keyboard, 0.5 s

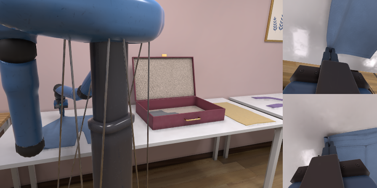R -600 527 1374, -8 97 25, 95 0 32, 5. L -583 501 941, -3 100 9, 95 0 32, 7. Base. Camera 566, 0 25 97, 100 -2 0

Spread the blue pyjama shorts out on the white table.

R> d13 r25 w3 x5 L> d22 r52 w11 i7 j2
